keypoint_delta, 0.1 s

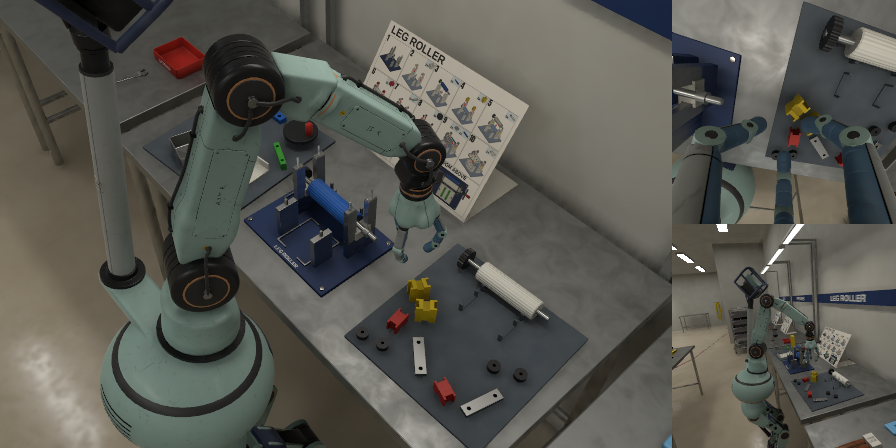R 148 1070 881, 2 100 -4, 46 -5 -89, 46, tips 0 -31 147, 27 15 146, -27 16 147. Base. Camera 2076, 0 75 66, 100 0 0

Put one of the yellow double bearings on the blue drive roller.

R520538472509498517482502497t500500500i500500500m500500500 B500500500
